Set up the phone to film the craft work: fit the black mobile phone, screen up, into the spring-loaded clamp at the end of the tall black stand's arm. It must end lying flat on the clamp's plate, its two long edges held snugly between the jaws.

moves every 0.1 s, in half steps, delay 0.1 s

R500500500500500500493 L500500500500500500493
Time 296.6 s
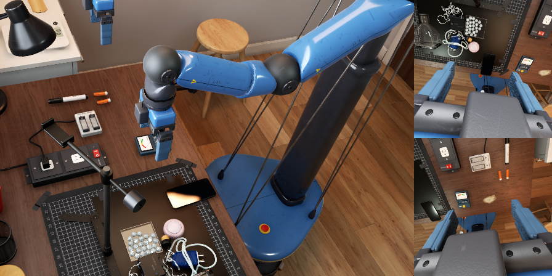C549 R461713523500600500458500591094e531676555 L506711425500600500458500591094e575676457

R502502500498498500500 L502506502
R506508503496494499500 L503516507498500502500
R511518506494486499500 L504536513497498504500
R515528506490480497500 L507556521495498505500
R521538507484472496500 L512574528493498509500
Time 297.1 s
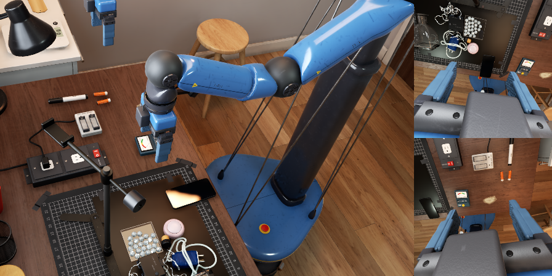C549 R462716523501600496452504587087e532679556 L506717427498600499457501591087e577679458

R527546510478464497500 L515584533492498511500
R534550513476462498500 L523588536492498511500
R537550512474460500500 L529588539492496511500
R539548510473458502500 L534588541492498513500
R543544510473460504500 L540588542492498513500
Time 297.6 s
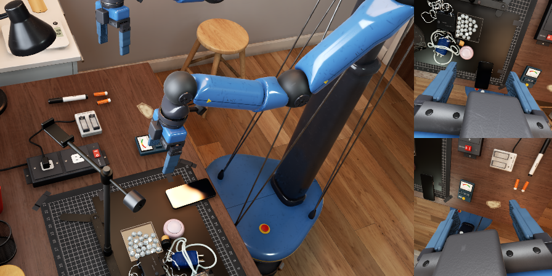C549 R471730526508597476425521562087e539689564 L512741436488599491455503589087e591695468

R543540508471462508500 L548584544492498513500
R543534508470464510500 L552576544492498515500
R546530507470464512500 L556570545492500515500
R547526507470466514500 L560562545492500515500
R547522507469468516500 L566554544494500515500
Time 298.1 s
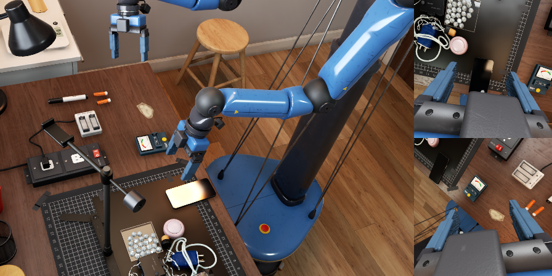C549 R483740528512588454406525524087e551700573 L526763448475595483454504589087e615709479

R548516505469468518500 L568548543494502515500
R546512505469472520500 L571540541496502516500
R544508504471474520500 L575532539496502516500
R540504504475478519500 L572522535496502514500
R532502503480484515500 L562514531496502512500
